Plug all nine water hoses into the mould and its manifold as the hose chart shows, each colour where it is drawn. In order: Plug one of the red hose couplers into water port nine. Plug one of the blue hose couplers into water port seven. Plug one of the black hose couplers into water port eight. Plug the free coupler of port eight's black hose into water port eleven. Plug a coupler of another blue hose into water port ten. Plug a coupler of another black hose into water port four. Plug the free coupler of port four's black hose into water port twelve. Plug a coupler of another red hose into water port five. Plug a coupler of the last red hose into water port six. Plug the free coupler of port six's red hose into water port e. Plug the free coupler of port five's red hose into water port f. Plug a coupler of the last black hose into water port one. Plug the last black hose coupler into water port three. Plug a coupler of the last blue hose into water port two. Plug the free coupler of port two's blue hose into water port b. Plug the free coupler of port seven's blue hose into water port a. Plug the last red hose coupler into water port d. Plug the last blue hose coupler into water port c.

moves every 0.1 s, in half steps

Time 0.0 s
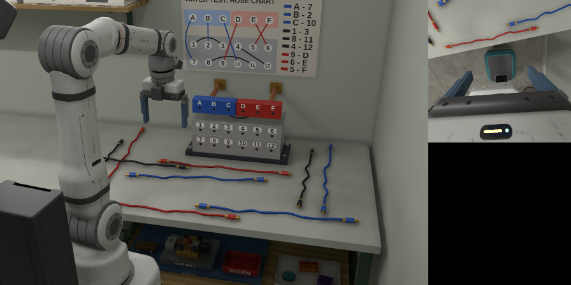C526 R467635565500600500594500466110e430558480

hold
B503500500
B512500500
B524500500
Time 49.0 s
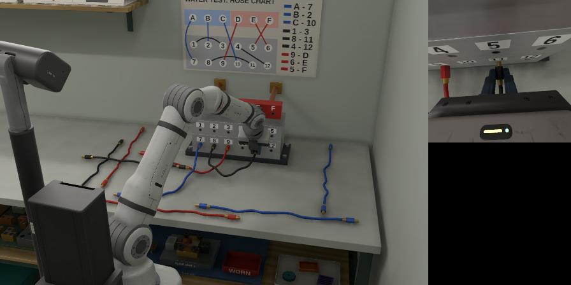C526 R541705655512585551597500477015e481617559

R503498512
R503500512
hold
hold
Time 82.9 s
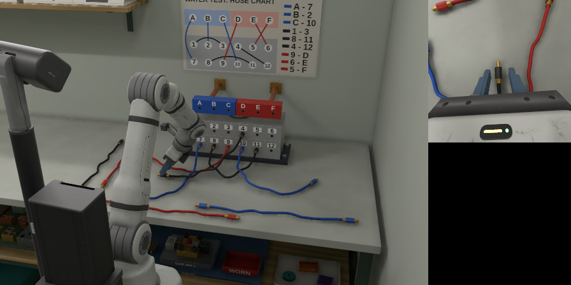C526 R455713635451585519537500593036e457606554

R496522498495508489500
R499526498497504492500
R499522498
R500512500
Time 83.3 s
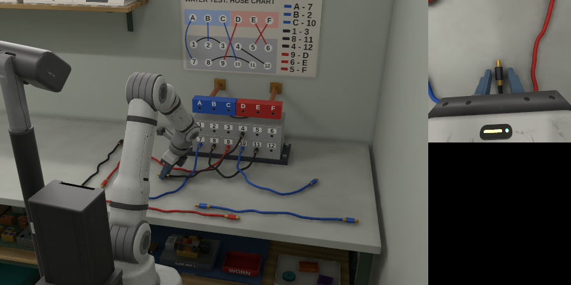C526 R454718634459589518541500591032e456606555

R500506500
hold
R500506500500500500469
hold
hold
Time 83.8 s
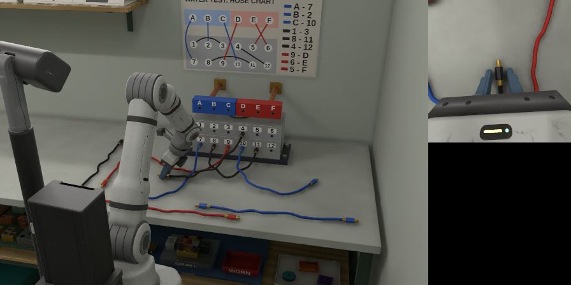C526 R454718634459589519541500591025e456606555

R500506500
hold
hold
hold
hold
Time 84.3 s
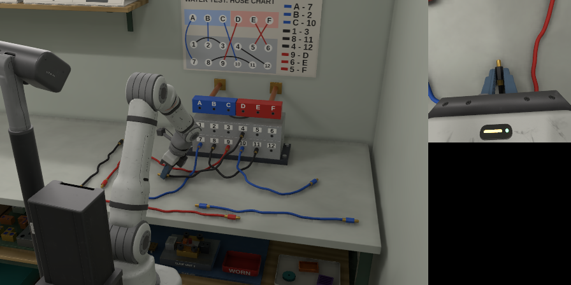C526 R455718634459589519541500591015e456606555

R509486496500504500500
R523466492500510500500
R550448482500520500500
R575442476500528500500
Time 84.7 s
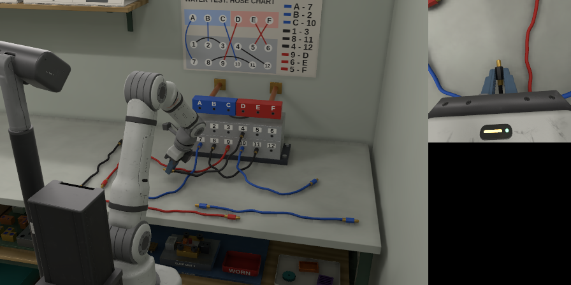C526 R462710632461589523551500586015e456603549

R593446471499534503500
R605452471501540502500
R610456472501542502500
R612458475501542502500
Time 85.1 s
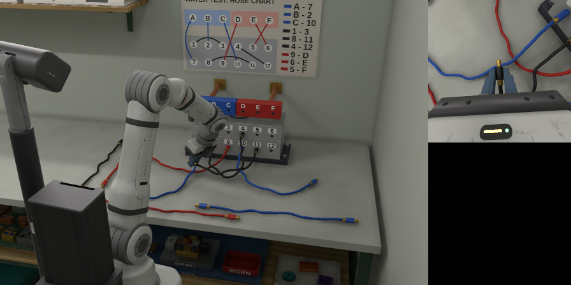C526 R482701626467588533571500570015e459600539

R615462483500542500500
R617464489502544499500
R618468495502544499500
R621472503503542501500
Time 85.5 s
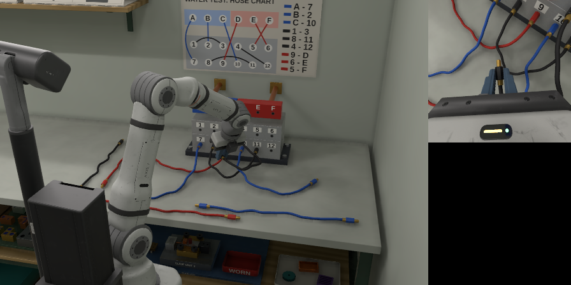C526 R507693622479588543590500544015e464600535

R623478514503540501500
R622484524503542501500
R617496534503544501500
R612512545504544500500
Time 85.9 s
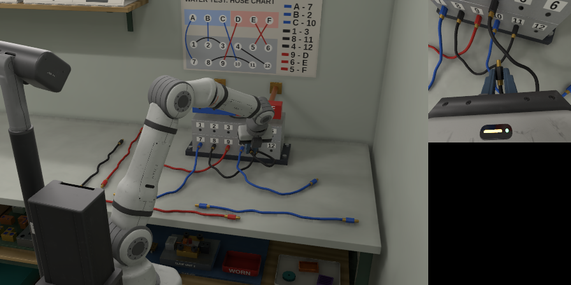C526 R537690628494586550600501510015e474604540

R598538556503546498500
R578560566503546498500
R550566570503536498500
R530558566503524498500
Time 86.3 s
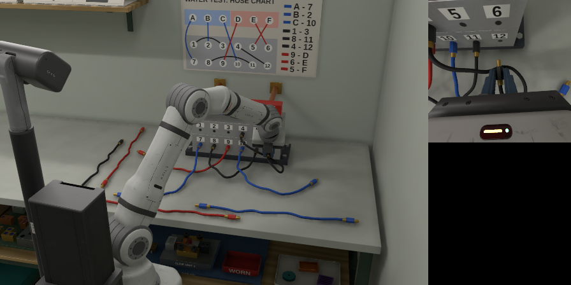C526 R552702641510585551598500481015e484613550

R515540552502512499500
R508526538
R503512519502502499500
hold
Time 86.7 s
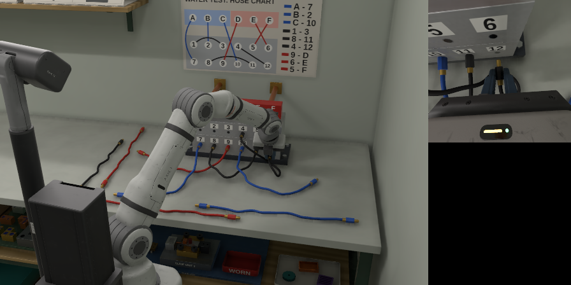C526 R554707648512585552597500477015e487619557

hold
hold
R501496509
R501492516
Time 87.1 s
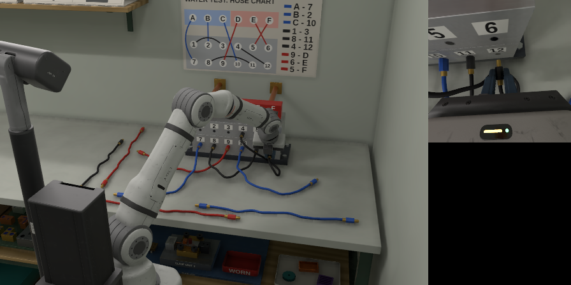C526 R554706649512585552597500477015e487619557

R502494518
R503498515
R503498512
R502500511
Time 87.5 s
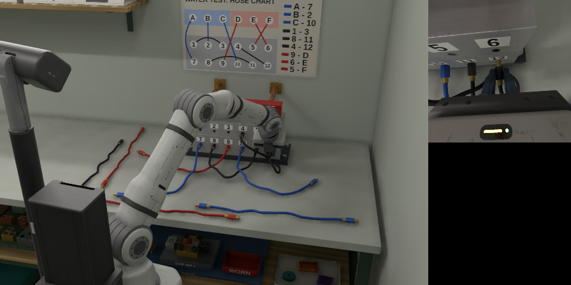C526 R555706652512585552597500477015e488620559

R503500512
R501498513
R500498512
R500498507
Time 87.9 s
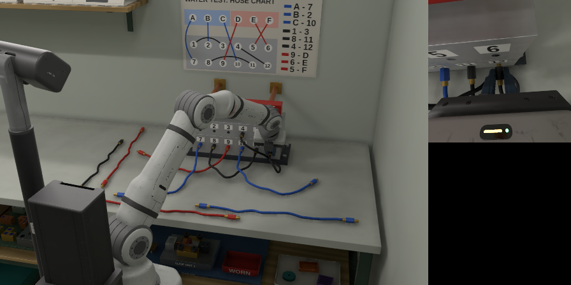C526 R555706653512585551597500476015e488622560

hold
hold
R503498515
R503498524
R505498530502500499500
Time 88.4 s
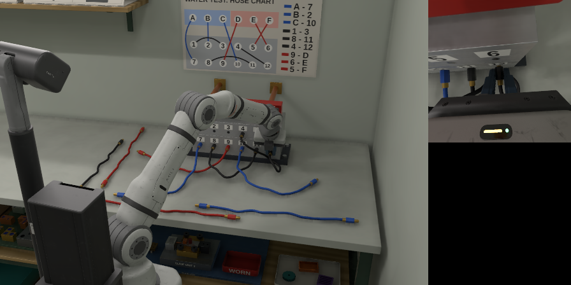C526 R556706655512586550597500477015e489623561

R505498530
R505498530
hold
R506498532
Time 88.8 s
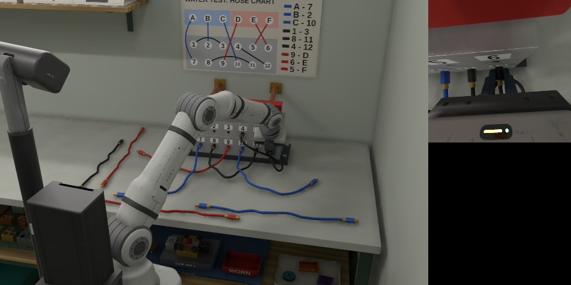C526 R556706655511586549597501477015e489624562

R507498529
R503498519
R501498509505500497506
R498498501
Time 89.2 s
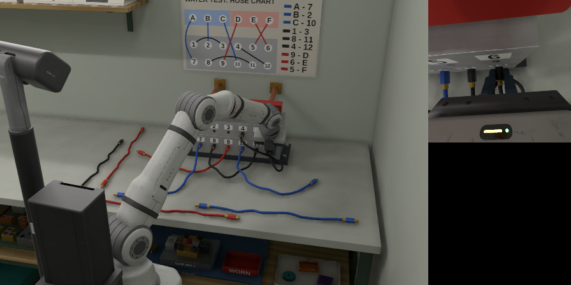C526 R556706655512586550597500477015e489623562

R498498497
hold
R498498497503500501500
hold
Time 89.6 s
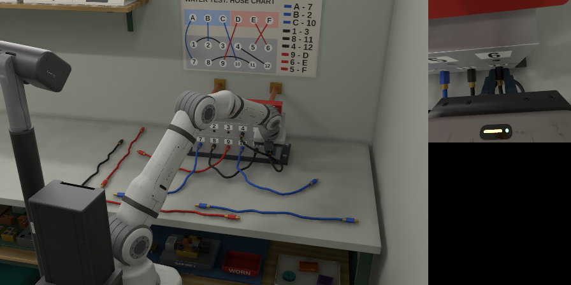C526 R556706655512585551597500477016e488622561

hold
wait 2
R499498498500500500520
R500498500
hold
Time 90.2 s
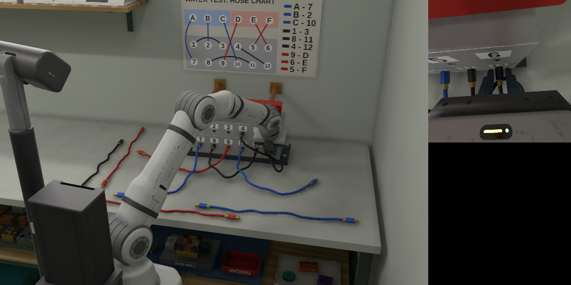C526 R556706655513585552597500476023e488622561

R499496498
R497478488
R493454474
R490424459500496500500
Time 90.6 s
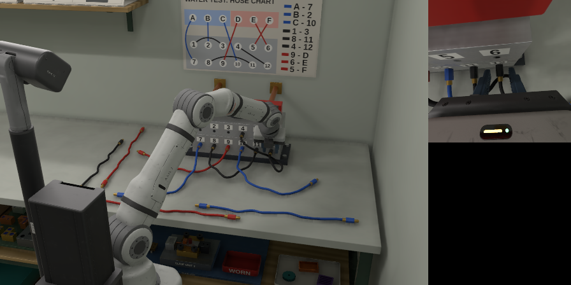C526 R555701652513585552597500477036e487619558

R488402451500492500500
R486390445500484500500
R483392447498472501500
R476418459498456501500
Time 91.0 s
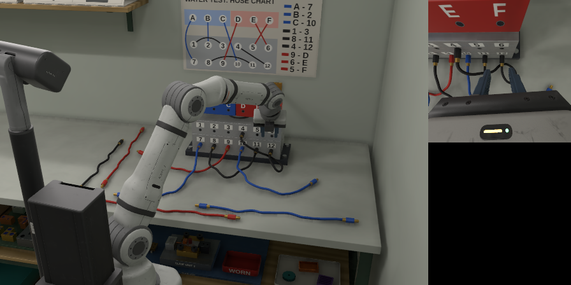C526 R552678641506585553599500489036e481611548

R470452472500442500500
R460486485500438500500
R445506492501436502500
R426518495501436502500
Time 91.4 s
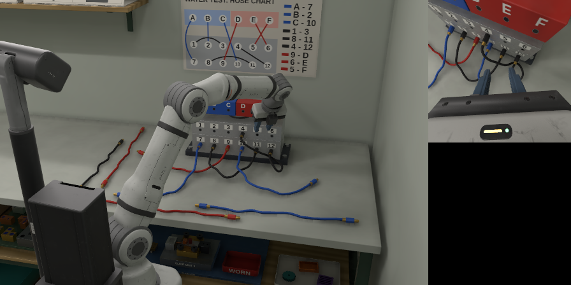C526 R543673637483585550594500533036e483611547

R411522491500436500500
R394524487500436500500
R386526485500438500500
R379528485500438500500
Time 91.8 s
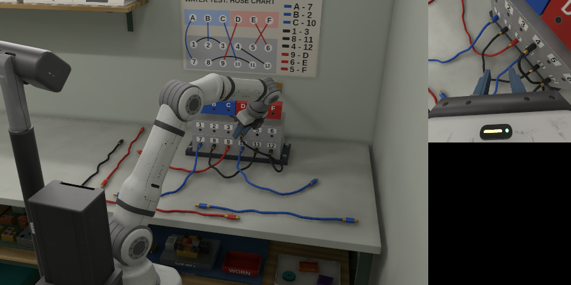C526 R521679635462585537569500573036e479610548

R375526483498436501500
R375526483498436501500
R376528485500438500500
R379528485500438500500
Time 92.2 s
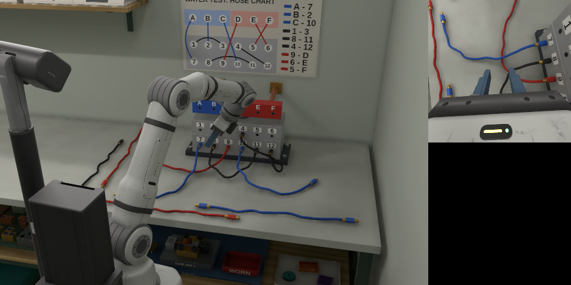C526 R497684632450585517533500594036e470608551

R379526485498436501500
R379528485498436501500
R380528484501438502500
R380526484501438502500
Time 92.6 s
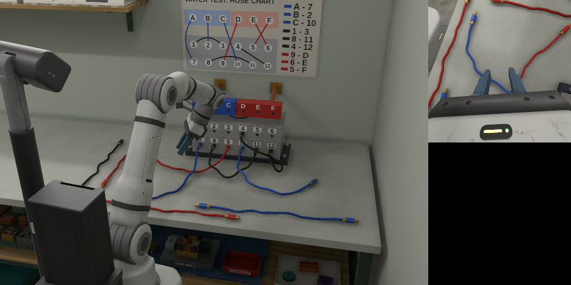C526 R467691629448585489480500598036e461607556

R380526484498438501500
R382526486498438501500
R383526485500438500500
R383526485501438502500
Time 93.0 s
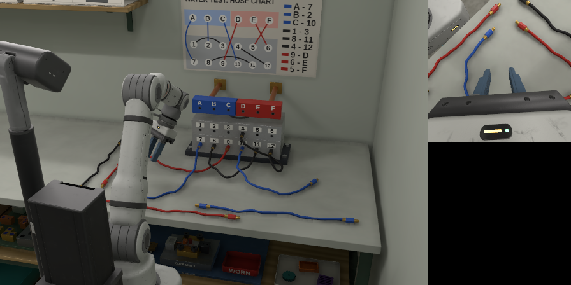C526 R441697626459585466437501578036e450609562

R382528486501438502500
R384532486500438500500
R387534487500440500500
R400538488500448500500
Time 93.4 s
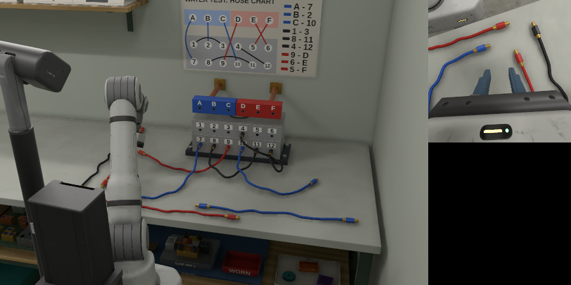C526 R415704624479585451408501540036e435613568

R417540489501456502500
R445538492499472503500
R472530497500486500500
R490518499500494500500
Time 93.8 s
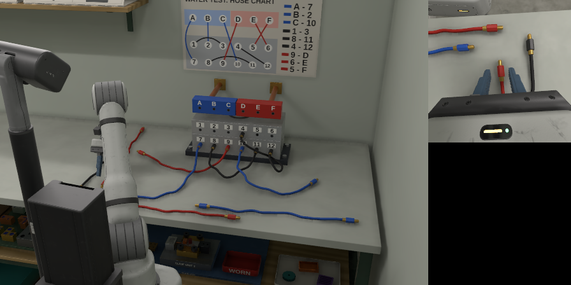C526 R402712622491585448402500518036e426618573

hold
hold
hold
hold
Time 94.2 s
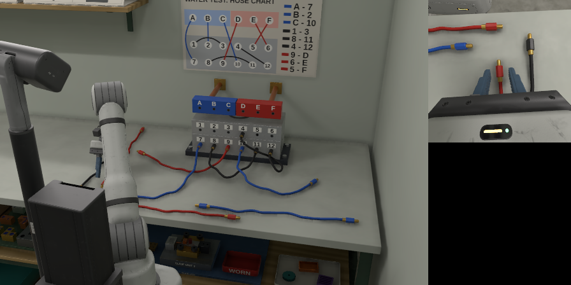C526 R402713622491585447401500517036e425618573

R502508496500500500497
R502516492500500500496
R501522494
R499524498
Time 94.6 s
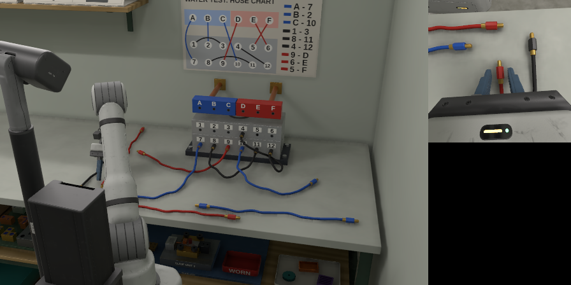C526 R402715621491585447401500517032e425618573

R500518500
R500510500
R500504500
R500504500500500500497
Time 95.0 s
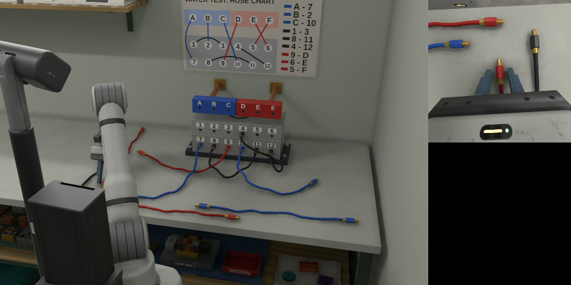C526 R402718621491585447401500517032e425619575

R500504500500500500468
hold
hold
hold
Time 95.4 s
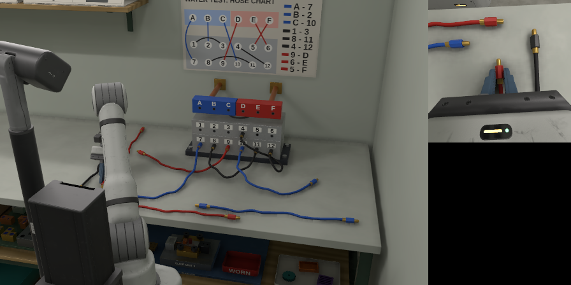C526 R402718621491585447401500517016e425619575

hold
hold
R494484490500502500500
R485462476500508500500
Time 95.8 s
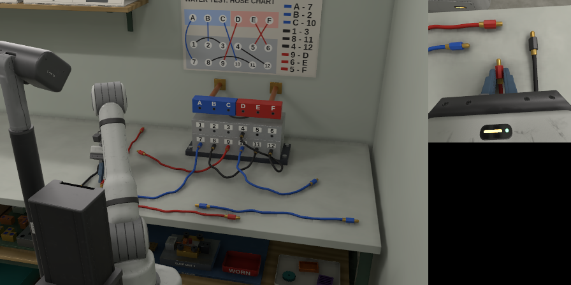C526 R401717621491584447402500517015e425619574

R473440453502516499500
R462430434500524500500
R456426421500532500500
R455426415500538500500
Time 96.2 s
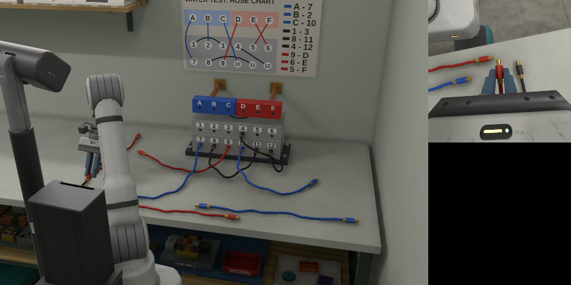C526 R392701606480585451407500538015e427608558

R455424412498540501500
R460424412498542501500
R467422415498548501500
R475420416500552500500
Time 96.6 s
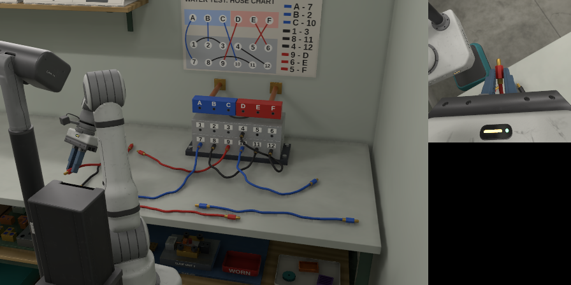C526 R385687589467585459422500563015e432597533

R492422429500554500500
R512424445498556501500
R535430466498556501500
R554436484500556500500
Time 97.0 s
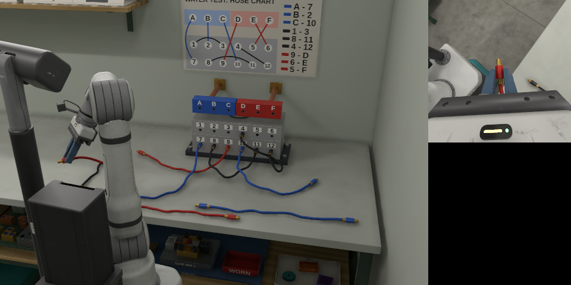C526 R388668576451585479460500591015e442594505

R574442505499556498500
R591450520499556498500
R602460532499554498500
R607466541499550498500
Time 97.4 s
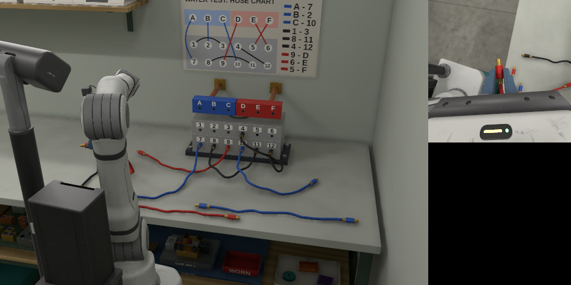C526 R408658581446584500500500600015e442596489

R612474549499548498500
R614480552501546497500
R616484554501542497500
R615490557499542498500
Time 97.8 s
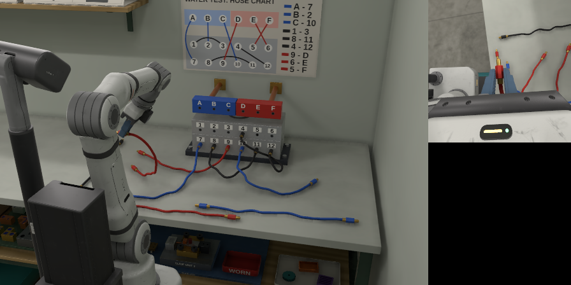C526 R433653591450585517534501594015e436596490

R616496559499542498500
R616500559501540497500
R616506559501540497500
R617512560502540499500
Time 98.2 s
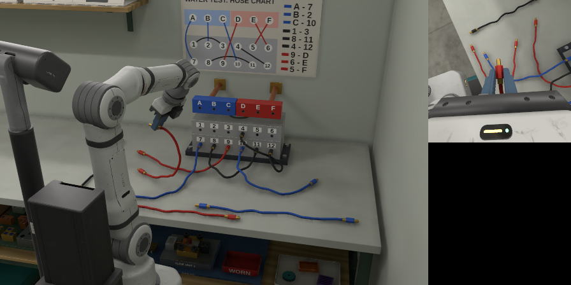C526 R458654603457585532561501579015e436594502

R617516560502542499500
R616520559499542498500
R614528560499542498500
R614534560501544497500
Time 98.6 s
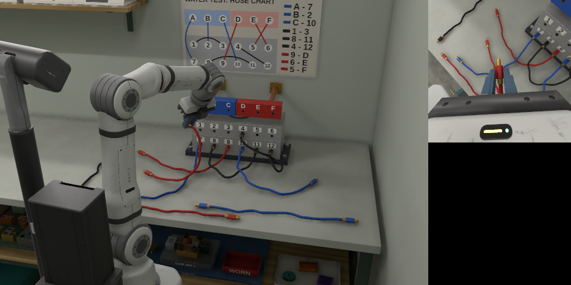C526 R483658615469585544583501556015e444594514

R613538558501544497500
R612542556499544498500
R611550557499546498500
R608554557501546497500
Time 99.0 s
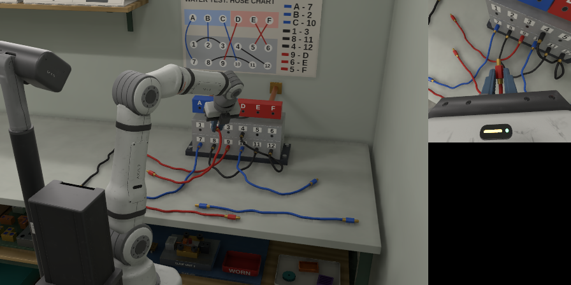C526 R507667626486585551597501525015e454596525

R605556556501546497500
R603560557499544498500
R599564562499542498500
R592564565501540497500
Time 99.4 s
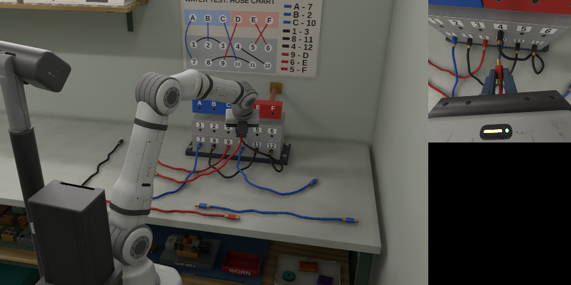C526 R526678636501585552600501497015e466601538

R576560563502534499500
R559554559500524500500
R539540549499514498500
R521528536
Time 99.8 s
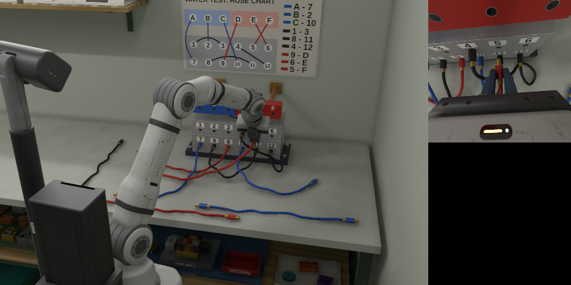C526 R540690649512585551597500477015e475609550

R507512519
R502504506500500500500
hold
hold
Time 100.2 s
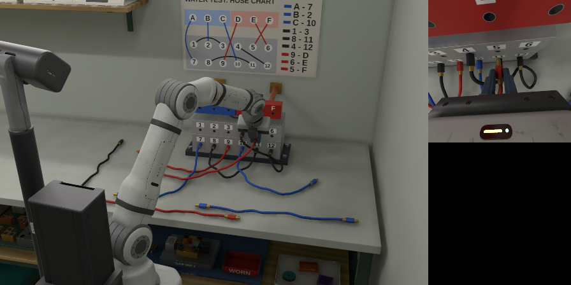C526 R540691650512585551597500477015e476611552

hold
R501496509
R502494518
R503496519
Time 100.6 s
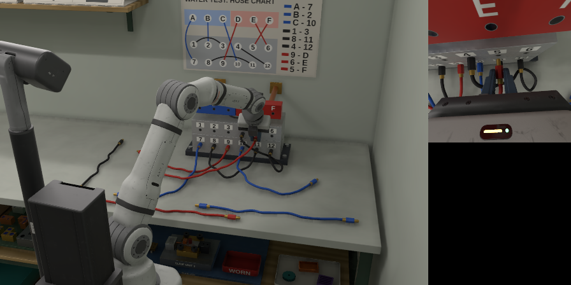C526 R541690653512585551597500477015e477612554

R503498515
R503498512
R502500511
R503500512
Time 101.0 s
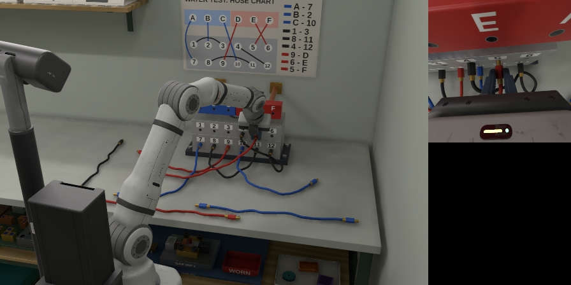C526 R541690655512585551597500477015e478613556

R503500515
R501500513502500499500
hold
hold
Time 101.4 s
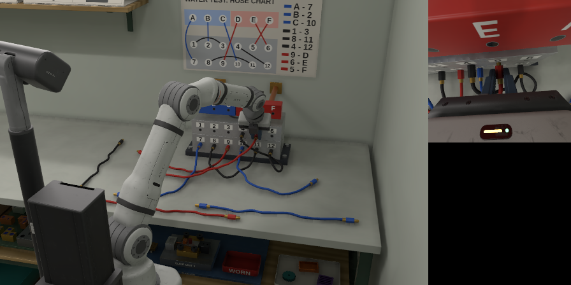C526 R542690656512585551597500476015e478614556

hold
hold
R503500515
R505500526
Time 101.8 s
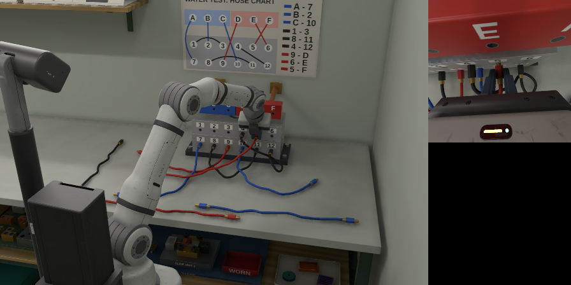C526 R542690656512586550597500477015e478614557

R506500532
R507502536
R508502538
R508502538
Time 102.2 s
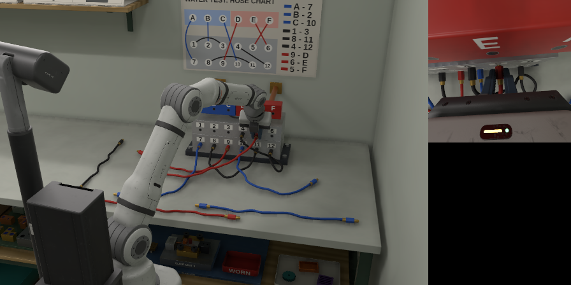C526 R542690658511587549597500477015e479616559

hold
R505500526
R504500517
R500500504508500497507
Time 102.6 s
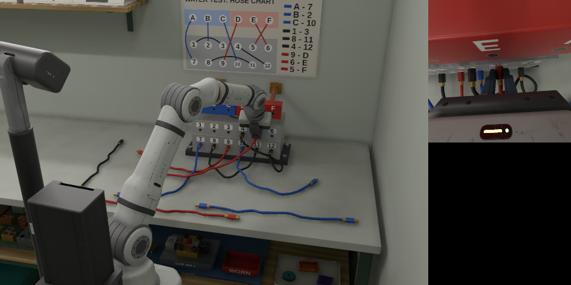C526 R542690658512586550597500477015e479616559

R499500498
R498500494
hold
hold
hold
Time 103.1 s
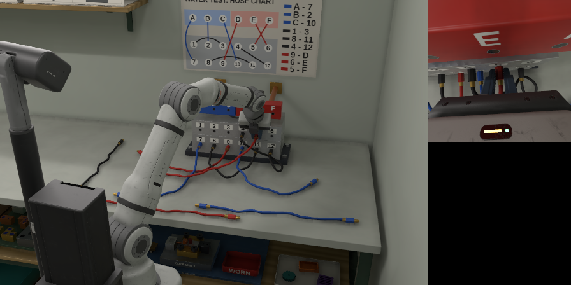C526 R542690658513585552597500477016e478614557

hold
R500500496498500501520
R498500497
R500498500
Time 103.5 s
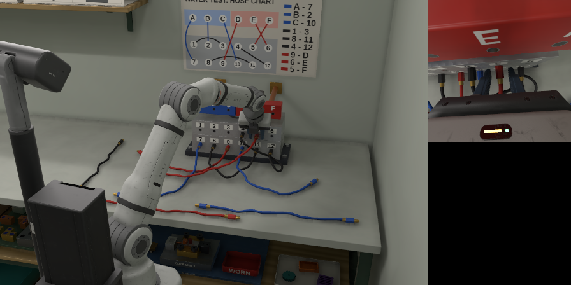C526 R542690658512585551597500476036e478614557

R499496498
R495482482500504500500
R490468462500512500500
R482462431500528500500
